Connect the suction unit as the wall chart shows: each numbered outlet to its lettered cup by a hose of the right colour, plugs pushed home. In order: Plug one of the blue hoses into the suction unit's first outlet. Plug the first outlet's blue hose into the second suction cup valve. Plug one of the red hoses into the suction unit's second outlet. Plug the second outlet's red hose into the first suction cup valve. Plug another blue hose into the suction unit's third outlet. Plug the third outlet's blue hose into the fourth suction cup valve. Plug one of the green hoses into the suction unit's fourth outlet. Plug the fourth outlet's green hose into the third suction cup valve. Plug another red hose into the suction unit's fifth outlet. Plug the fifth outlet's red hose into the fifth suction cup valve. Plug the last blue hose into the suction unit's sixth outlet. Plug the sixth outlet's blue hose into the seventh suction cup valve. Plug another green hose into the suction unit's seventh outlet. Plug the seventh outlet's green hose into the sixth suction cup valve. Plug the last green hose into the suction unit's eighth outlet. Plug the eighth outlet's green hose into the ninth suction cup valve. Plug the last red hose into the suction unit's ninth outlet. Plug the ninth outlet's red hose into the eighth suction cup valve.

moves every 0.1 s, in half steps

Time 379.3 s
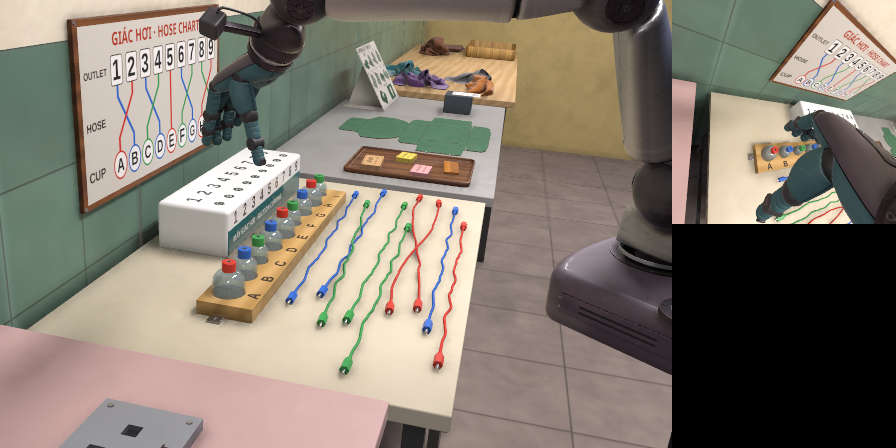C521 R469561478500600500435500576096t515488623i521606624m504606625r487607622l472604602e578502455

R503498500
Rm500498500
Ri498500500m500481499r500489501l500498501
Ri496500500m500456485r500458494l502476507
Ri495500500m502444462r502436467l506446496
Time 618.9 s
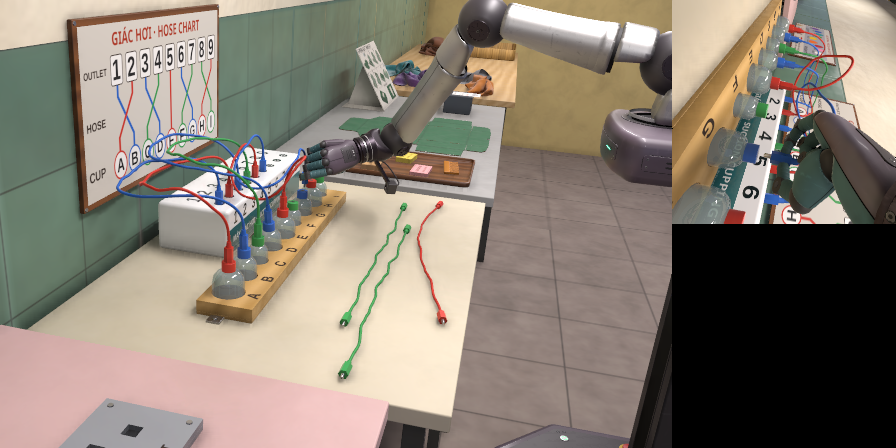C521 R488613624412542522468483407003t516534607i520557608m507546562r490543555l477542551e574523598

hold
hold
hold
R500496497500500506500
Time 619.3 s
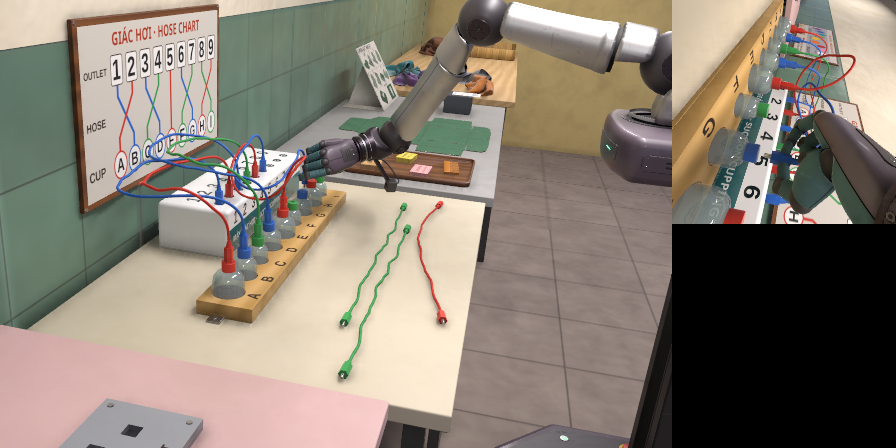C521 R487614624413543523468484407003t516534607i520557608m507546562r490543555l477542551e574523598

R499496498499502511500
R499500498498502513500
R498504501
R500508500
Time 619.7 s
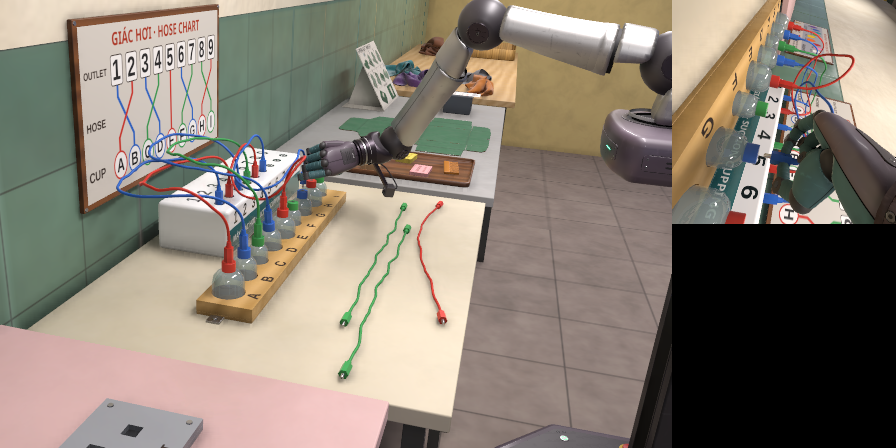C521 R487614624411539523468481407003t516534607i520557608m507546562r490543555l477542551e574525599

R502508499
R502506499
R503506500
R503506500
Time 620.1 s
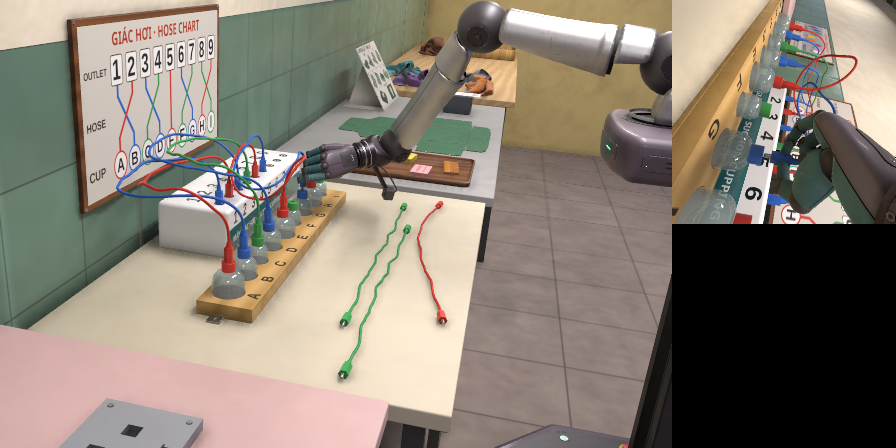C521 R487615624411538523468481407003t516534607i520557608m507546562r490543555l477542551e574526599

R503506500
hold
R502506499
Rt503513493i501488493m500500501r500500501
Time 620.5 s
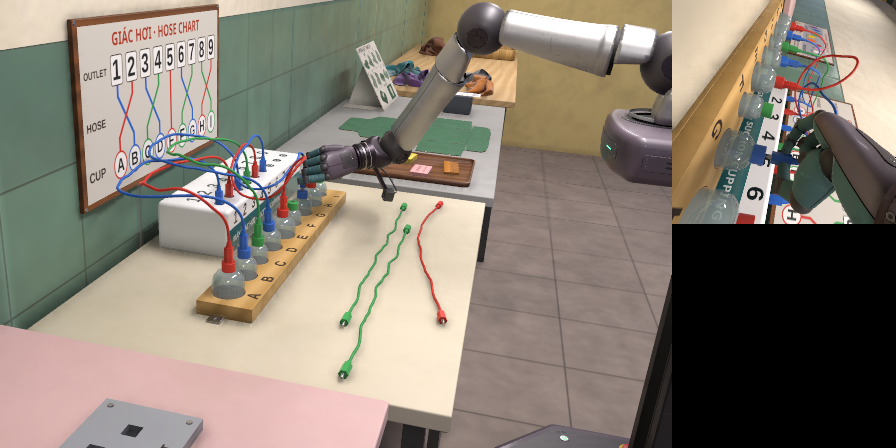C521 R487616624411538523468481407002t516534607i520557608m507546562r490543555l477542551e574527599

Rt504516492i502486492
R503498500t504518490i501484490
Rt504518489i500484490
hold
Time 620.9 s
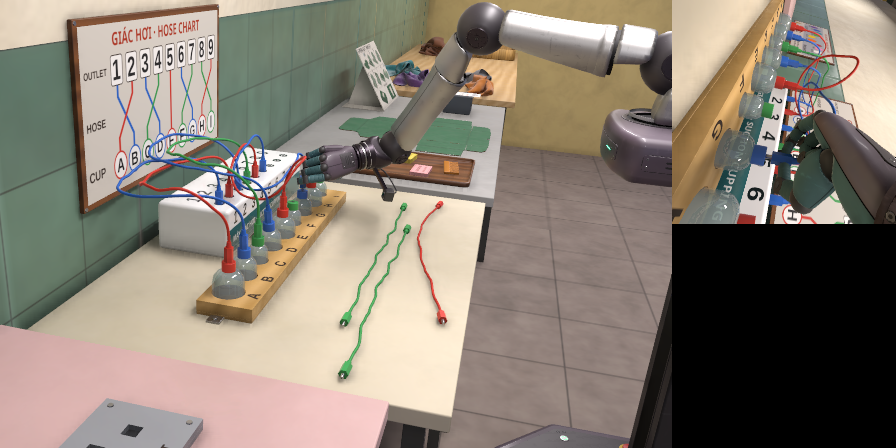C521 R487616624411538523468481407002t515534606i519556608m507546562r490543556l477542551e574527599

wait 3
Rt504516491i502485491m500500499r500501499l501500499
R504502502495500504500t503511494i501489494
R503504503491500505500i501490495
R504508505488500505500t504511495
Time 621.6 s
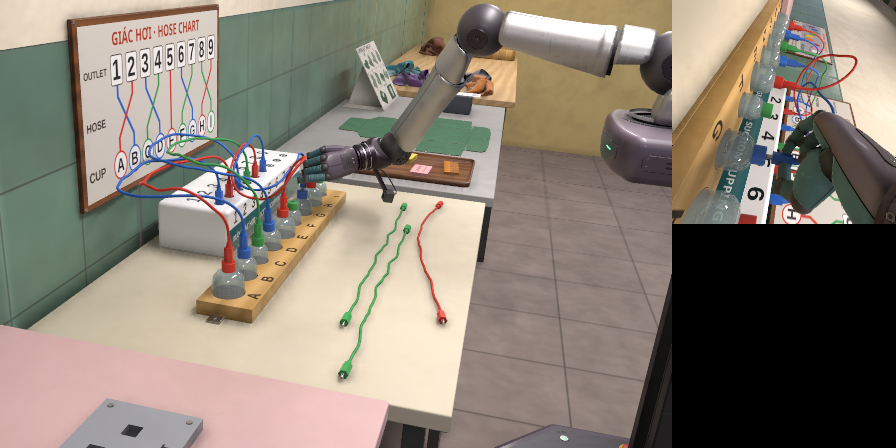C521 R487616624410537522468479408002t515534606i518557608m507546562r490544555l478542550e574528600

R503510503491500502500t504513493i502488493m500500501
R503512500494500502500t504515492i503486492l500500501
R503514500496500501500t505517490i502484490
R504516502t505519489i498484489
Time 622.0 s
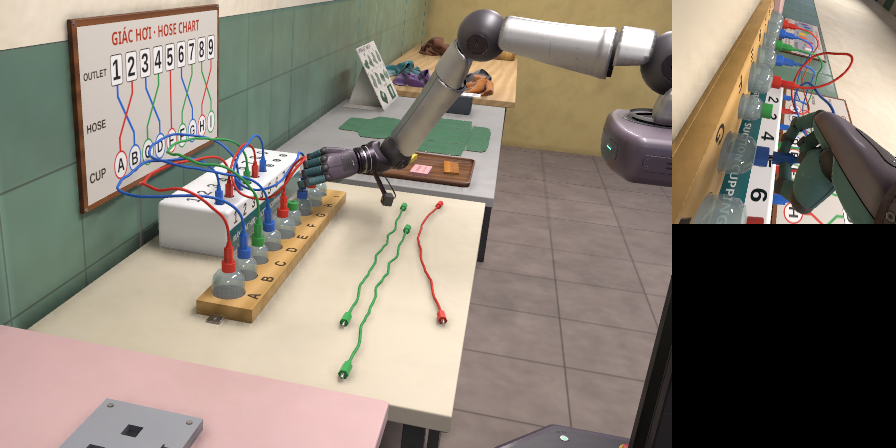C521 R487617624409537521469474409001t514535606i520557608m507546562r490544555l478542551e575531602

R504516502t506520488i502481487
R503518500t506521488i504480487
R503520500
R504520502
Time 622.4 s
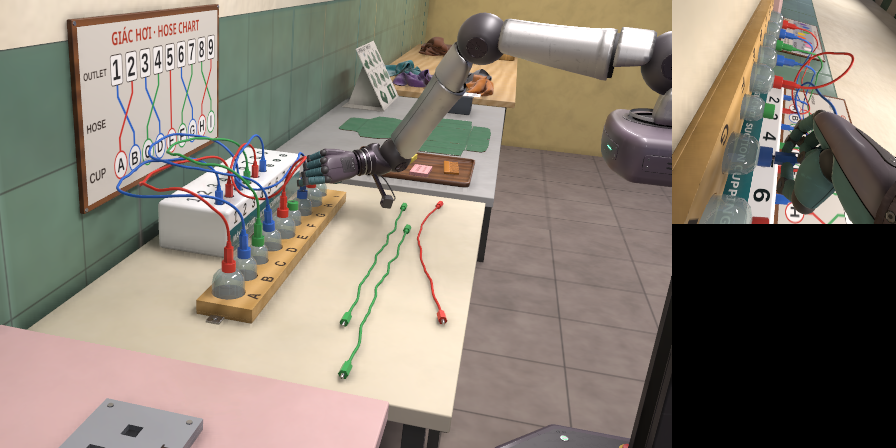C521 R487618624409537520469473409000t512536605i519557608m507546563r490544555l478542551e575532602

R504520502
hold
hold
R501498502500500500500
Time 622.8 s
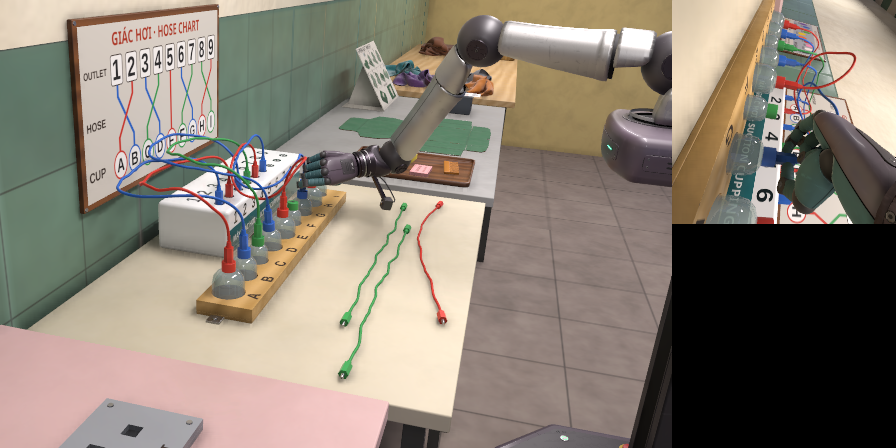C521 R487619624409537520469473409000t512536605i519557607m507546563r490544555l478542551e575533602

R504498502
hold
hold
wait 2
Rr500499500
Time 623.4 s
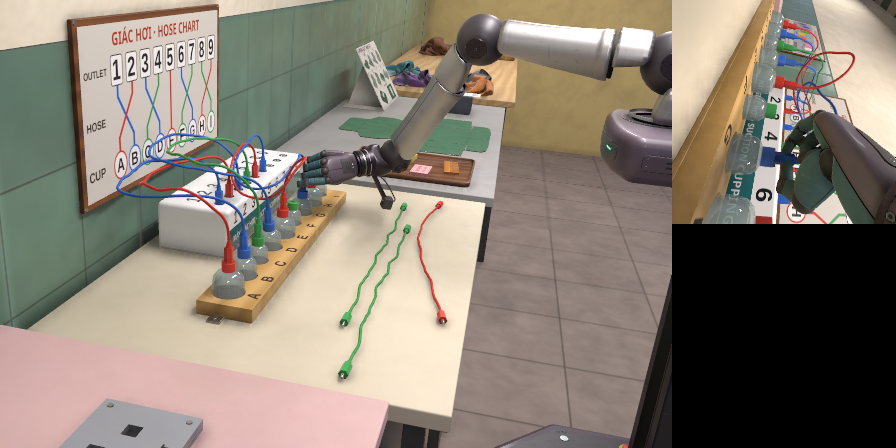C521 R487619624409537520469473409000t512536605i519556608m507546563r490544555l478542551e575533602

R504500502t507515492i503486491m500499502r500499502l501499501
Rt505503499i500499497m500498507r500498505l501497503
R511498498502502499500t505493502i499509500m500499507r500497507l501498505
R551492485499508496500t504492500i499511500m500498508r500498505l501498507
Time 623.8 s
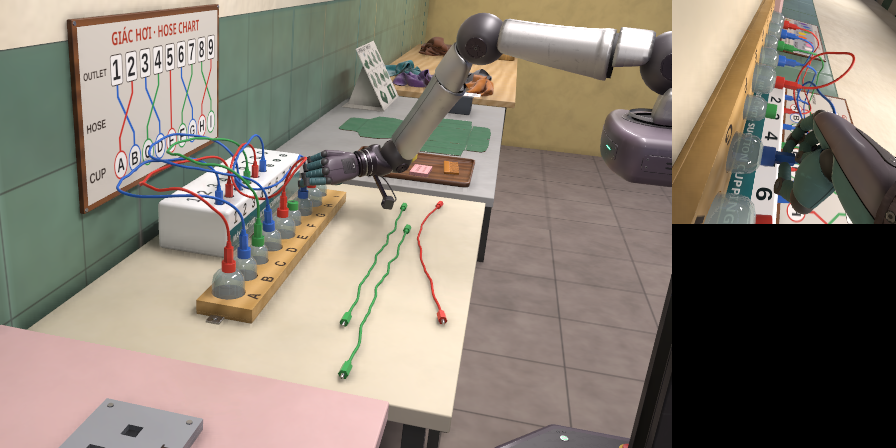C521 R487619624409537520469473409002t515534606i518559607m507544568r490541560l478540554e575532602

R594484472498518494500t504490501i499511501m500500503r500499503
R628478462497530490500t501494500i499505500m499500504r500500502l500499504
R637480457497540484500t500498500i500501500r500500502
R633484455495548478500r500500502l500500501
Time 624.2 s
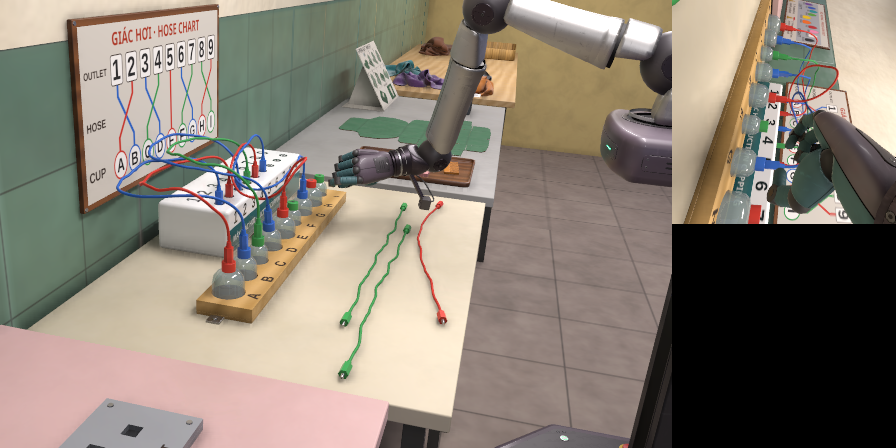C521 R509616619418544536450474417016t518525606i517569607m506543574r490540564l478539560e575517599

R626484460495550475500i500499500m500500501r500500502
R618484472495550473500
R610482490496550474500
R595482516498552476500
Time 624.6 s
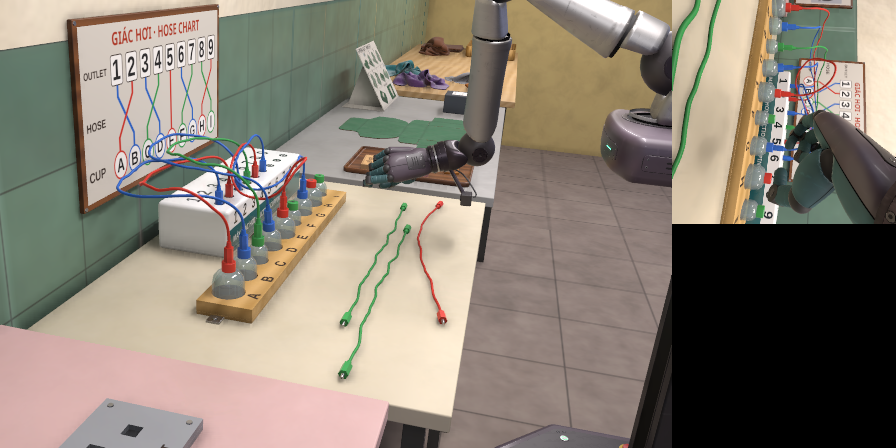C521 R530614615439556556424482437015t517526606i517568608m506543574r490540566l479539560e578502593

R580484547499554477500
R561486580500556482500
R544488604498556486500
R535490615498556489500
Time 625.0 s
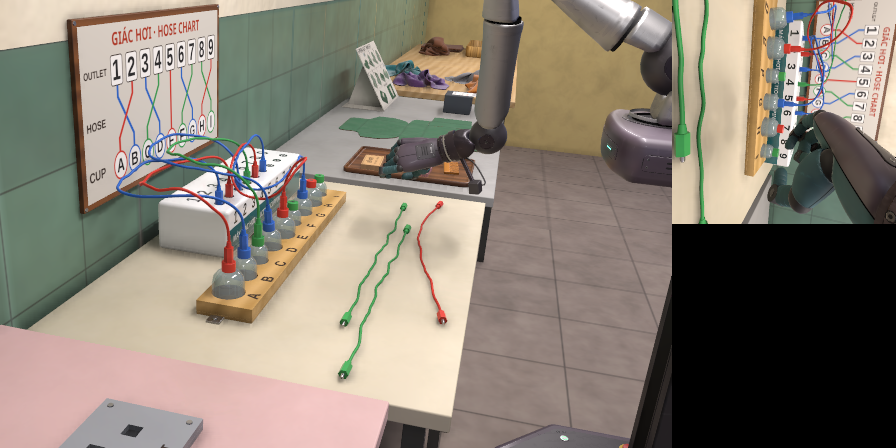C521 R541612630467562571407490465015t517526606i517568608m506543574r490540566l479539560e581494591

R530492612498556491500
R530496603496556493500
R532500596493556492500
R531506589492554494500
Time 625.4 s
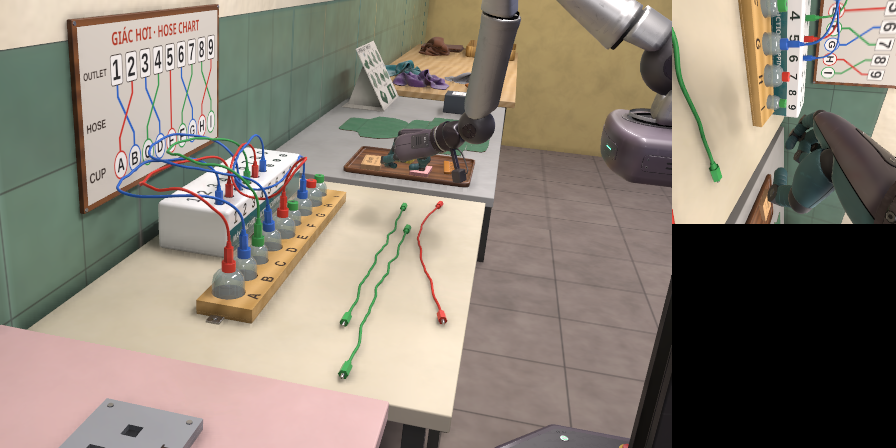C521 R547612648495565576400495498015t517526606i517568608m506543574r490540566l479539560e583492592

R530516577492550494500
R521534558493540492500
R514550538495530494500
R507556518496520495500
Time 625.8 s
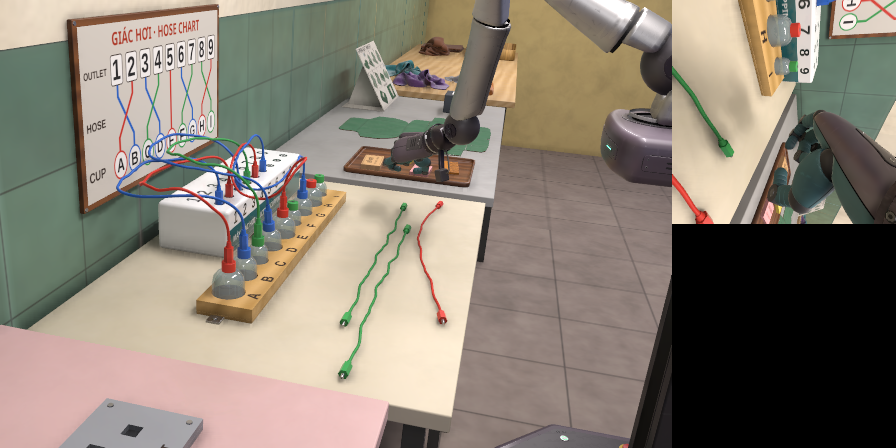C521 R552618657515568571402499522015t517526606i517568608m506543574r490540566l479539560e580496592

R504548507497512497500
R503528503
R501512502502502499500
hold
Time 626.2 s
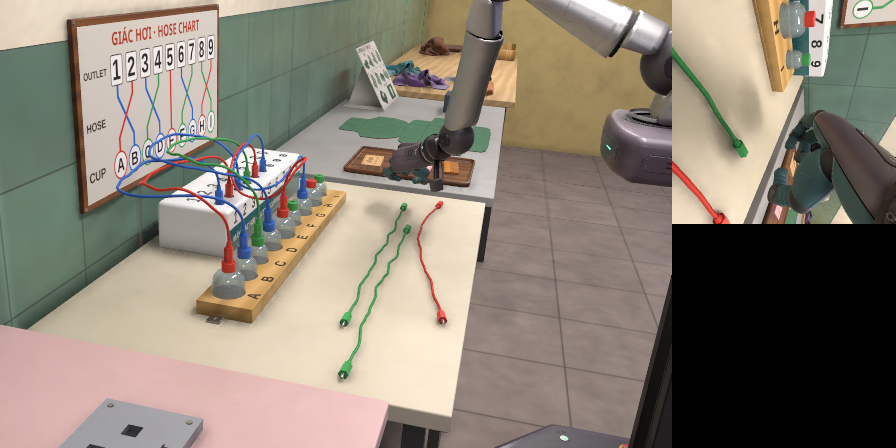C521 R552624658519568570403500525015t517526606i517568608m506543574r490540566l479539560e578502592

hold
hold
R499542498e492538518
R499582498498498501500e482576526
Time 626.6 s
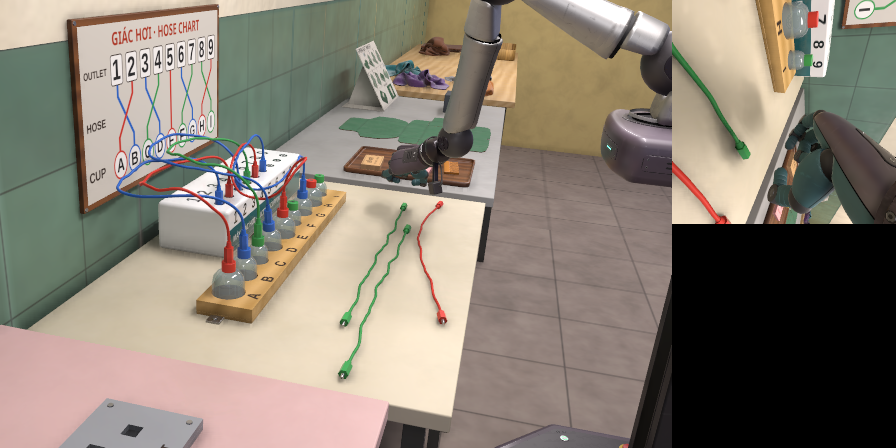C521 R552625658519568571403500525015t517526606i517568608m506543574r490540566l479539560e577503592

R499596498e480590525
R500576500
R502550499501498502500
R503534497
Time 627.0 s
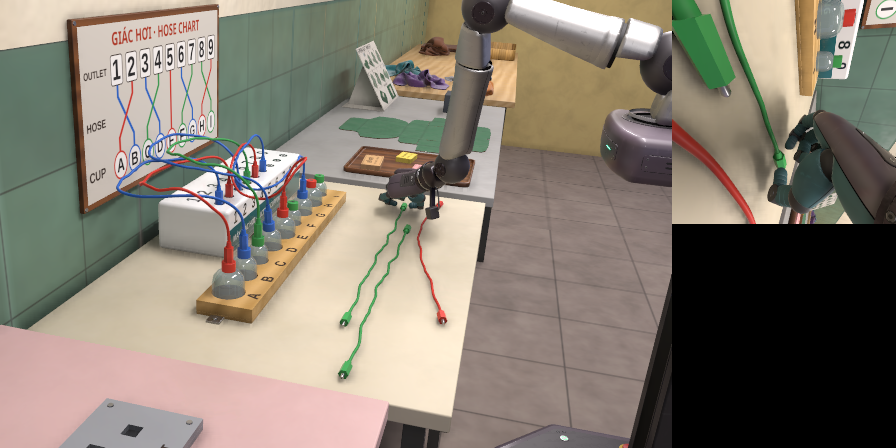C521 R551640658518568571403500524015t517526606i517568608m506543574r490540566l479539560e574516595

R502522499
R500514500
hold
Rt501504501i500496501
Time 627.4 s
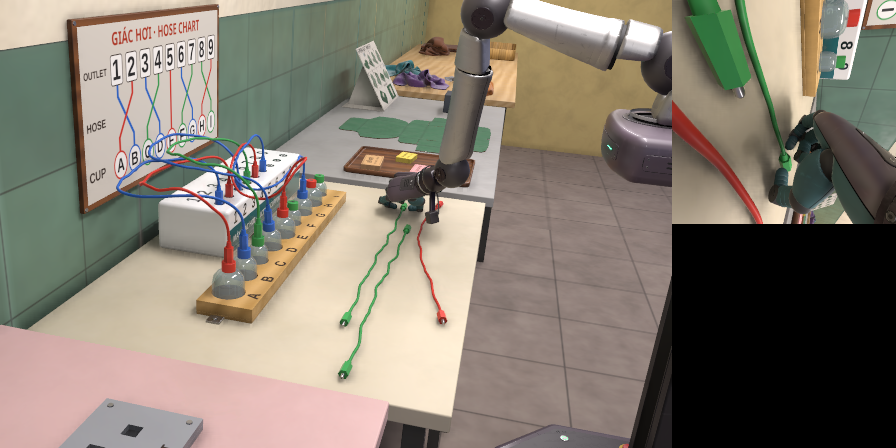C521 R551641658517568571403499524015t516526606i517567606m506543574r490540566l479539560e574519596

hold
hold
Rt502503500i501496501
hold
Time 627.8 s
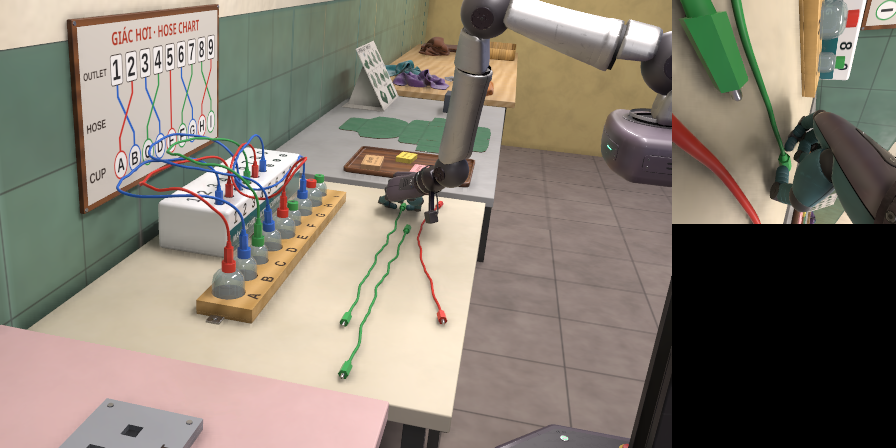C521 R550641658517568571403499524009t516530606i518565607m506543574r490540566l479539560e574519596

Rt501498500i500496501
Ri501495500
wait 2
Rt501503499i500497499
Rt502511496i502490495m500500497r500500498l500500498
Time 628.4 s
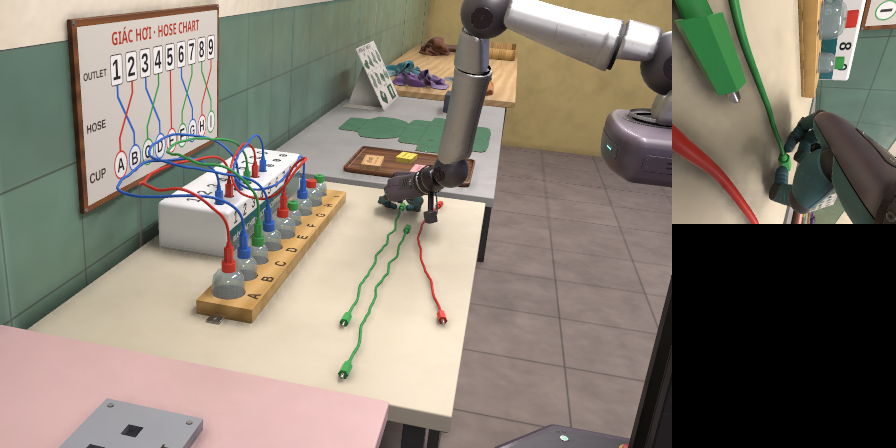C521 R550641658517568571403498524010t517528606i518563607m506543574r490540566l479539560e574519596

Rt502517493i503484492r500500497l501500497
Rt502517493i503483492m500500497
Rm500500497r500500497l501501497
Rm500500497r500500497
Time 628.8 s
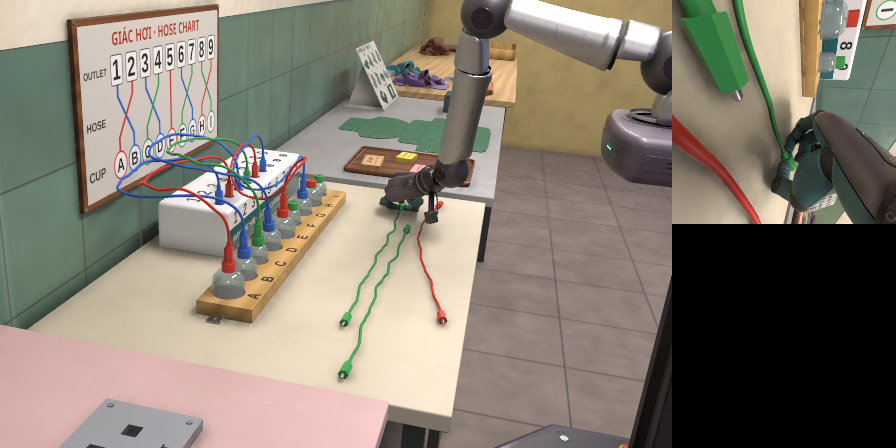C521 R550641658517568571403499524001t518535605i520559605m506543570r490540563l479539557e574519596

R507510496t502515492i502484492m500500497l500500498
R507504496m500500497r500500497l500500498
R507492496
R507474499m500500497r500501497l500501498
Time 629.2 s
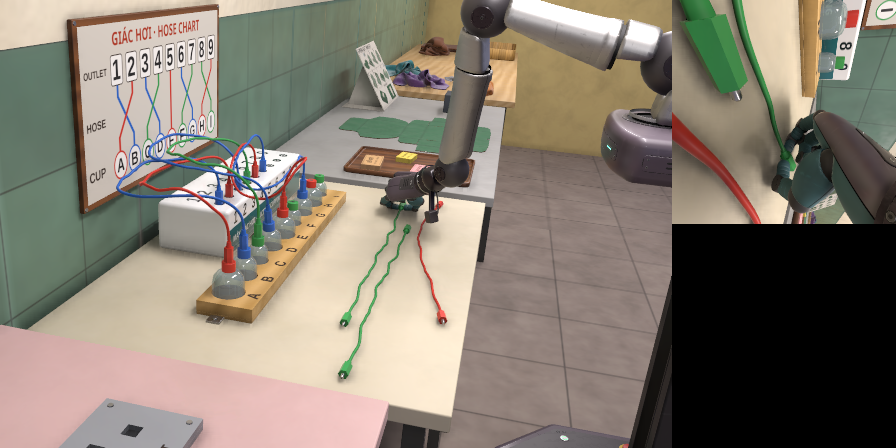C521 R551641658517568571403499524001t518536605i519559606m506543567r490540560l479540554e574518596

R504454499
R503450500t501511494i502488493m500500497l500501498
Rt500506497i501492496m500501498r499501498l500501498
R503486500t500504497i501493496
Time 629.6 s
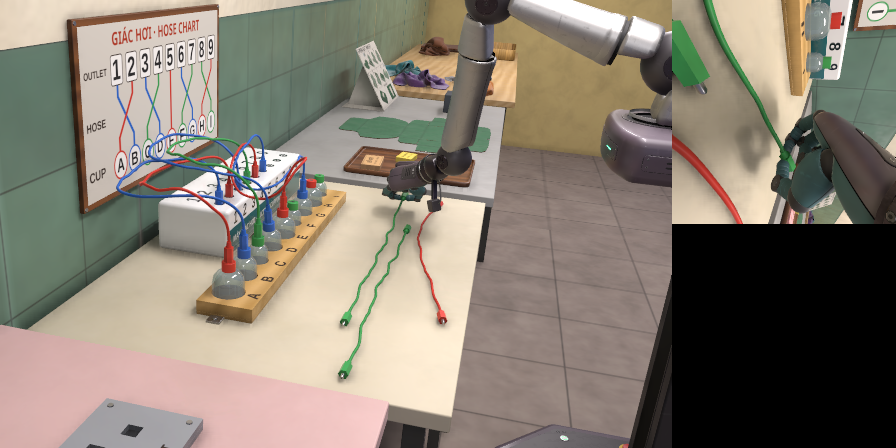C521 R551634658517568571403500524001t518535605i519558607m506544563r490541557l478541552e575512594

Rm500501499r499501499l500501499
Ri501494497m500501499r500502499
hold
R500492500495500504500t500506497i501493496
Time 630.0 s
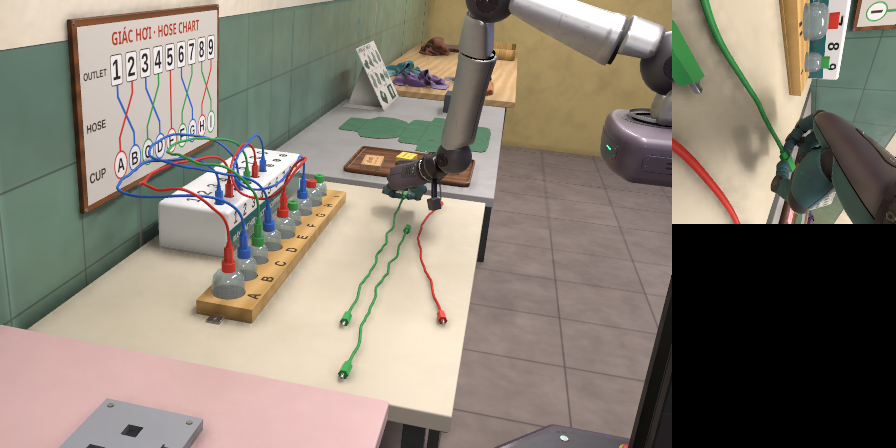C521 R551634658517568571403500524002t518535605i519558607m506545562r490543555l478542551e575511594

R498478501489500509500t500508497i501490496
R497464503486502515500
R496458501483502517500
R496452501477500520500t501509496
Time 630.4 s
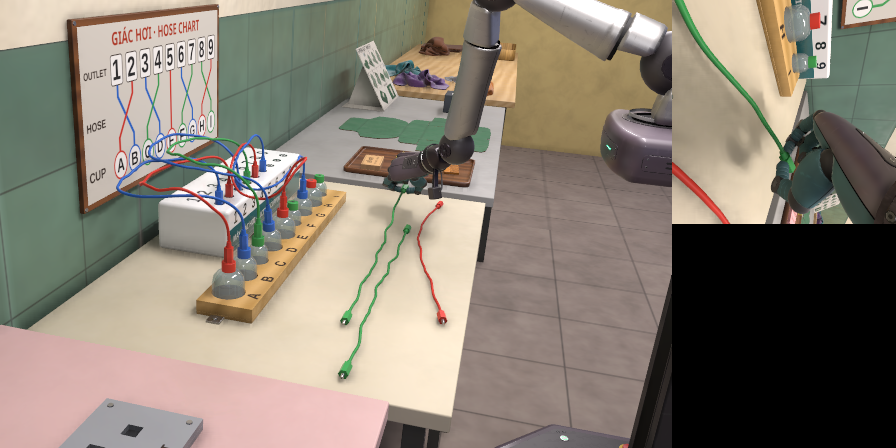C521 R551630658514573567403496525002t518534606i518558607m506545562r490543555l478542551e579505598

R493442501467498526500
R491426502458498528500t501510495i502490494
R491414502452502530500t501513494i503488493m500500501
R489404502450508527500t501515492i503486491
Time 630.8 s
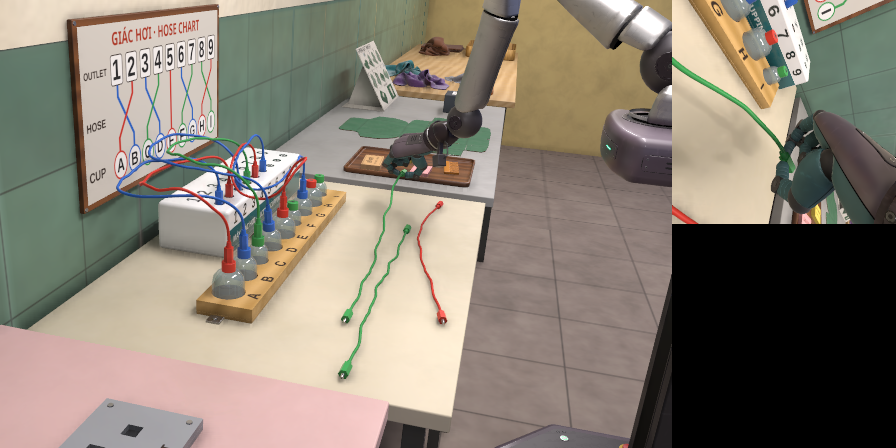C521 R548620657502586551404487526002t518534606i518557607m506545562r490543555l478542551e593491611

R486398502450512525500t502517491i503485490
R479394500450518519500t502518489i501483488
R473398497452524515500t503520488i503481487
R464404492454530513500
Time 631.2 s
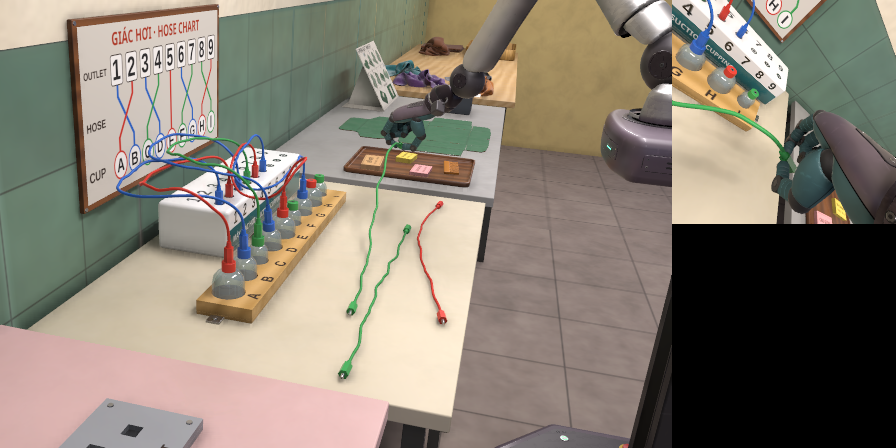C521 R544601656492597521410483541002t518535606i519557607m506545563r490543555l478542551e611477617

R456416485457534511500t502516491i503484490m500500499
R443426480459538511500t501511494i502488493m500500498r500501499l500501499
R433438474464542510500t501508496i502491495l500500499
R420450466468544512500m501500500
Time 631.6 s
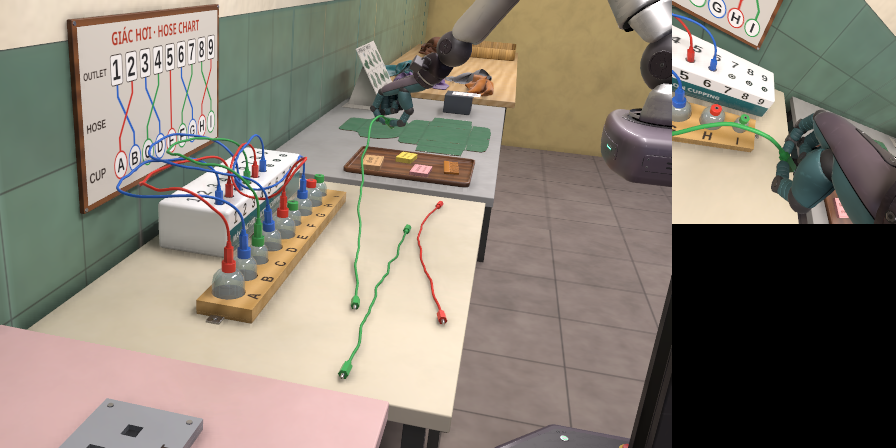C521 R535588652487599498423491563002t518535606i519558608m506545561r490544555l478543550e613471611

R407464459472546513500t501510495i501490494m500500501r500500501
R397474457477546520500t501509495l501500501
R388486456481546524500t501509496i500491495
R389498463486544530500t501511494i502489493
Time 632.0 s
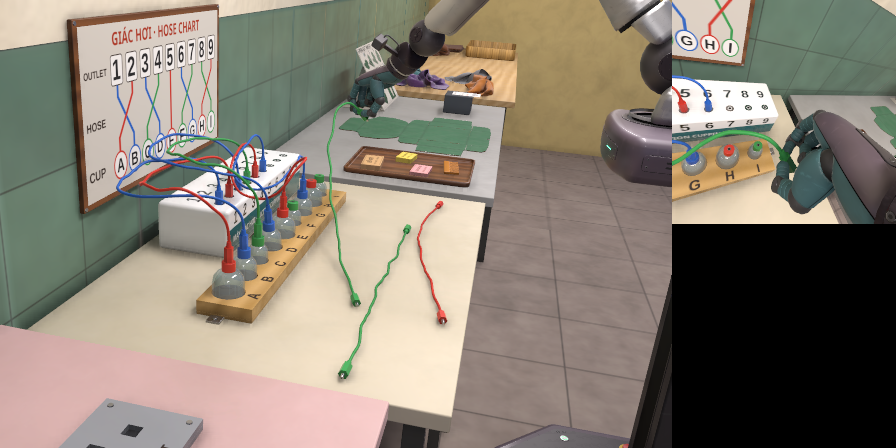C521 R517583645475596488444496583002t518534606i518557608m506545562r490544556l478542551e598473593

R390508470489542536500t502513493i503487492
R398518485491536542500t502515492i503485490
R403528501492532546500t502517491i504484489
R412540520492526549500t502519489i504482487
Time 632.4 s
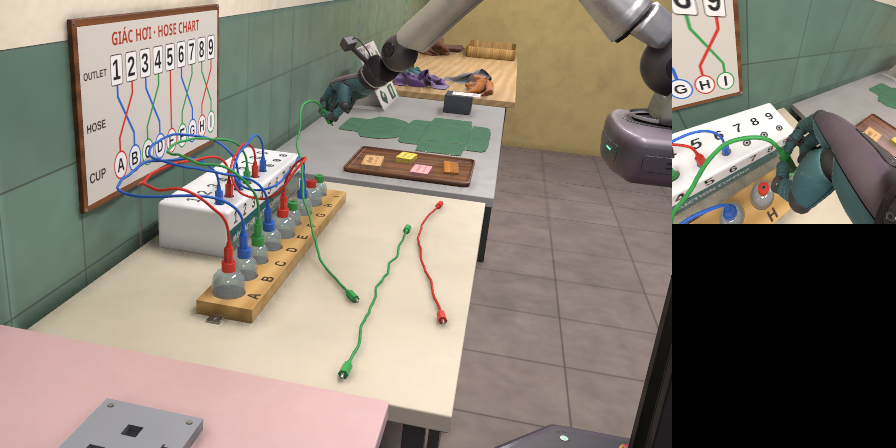C521 R497586641451586490466491593002t518535606i518557607m506545562r490544556l478542551e586484585

R418552539490522550500t502520488
R421562549488520550500
R422570551486518549500
R425574538487514540500
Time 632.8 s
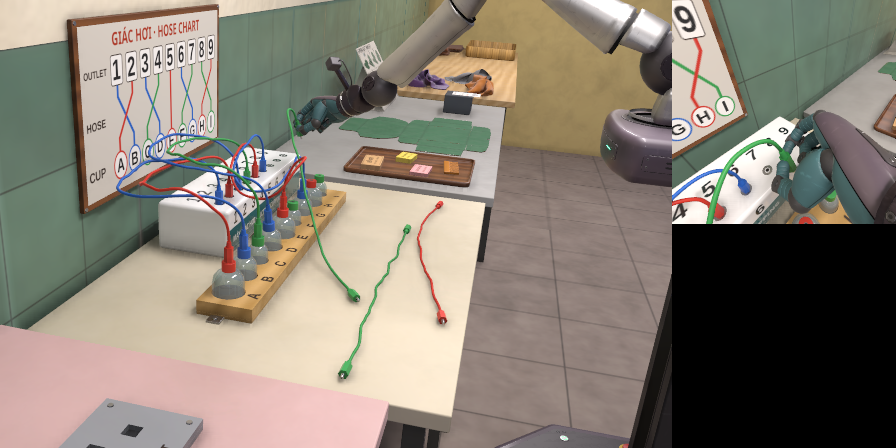C521 R481595648427568493480490598002t518535606i519558607m506545562r490544556l478542551e581501600

R433572523488510529500
R445560510492506518500
R460546503493504511500
R476530500
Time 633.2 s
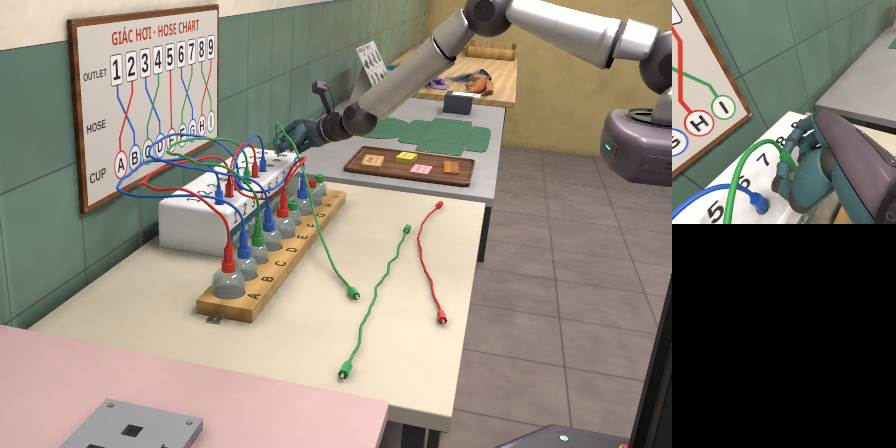C521 R470606651419557492486494599002t518535606i519558608m506545562r490544556l478542551e577520605

Rt502517490
Rt502513494i503486491m500500499r499500499l500500499
Rt501508496i502490493
Ri502491494
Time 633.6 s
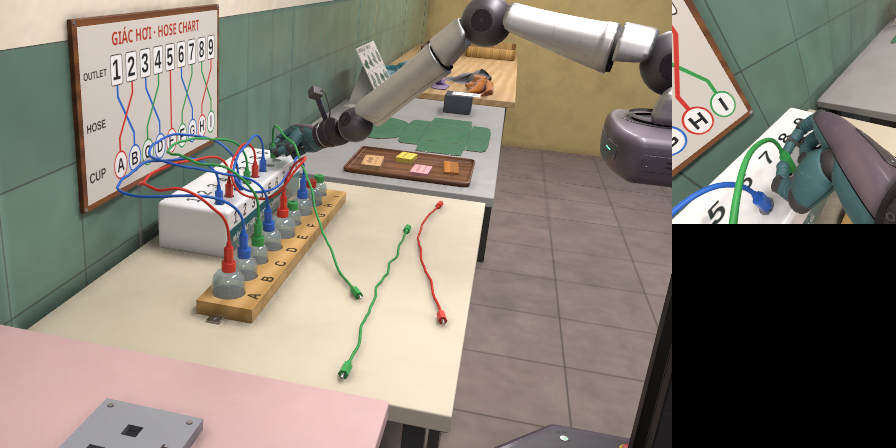C521 R468608651418557492487494599002t518535606i518557607m506545562r490544555l478542550e576524604

Rt500508496
R500500500500500503500m500500501l500500501
R497502500501500507500
R494502500503500510500
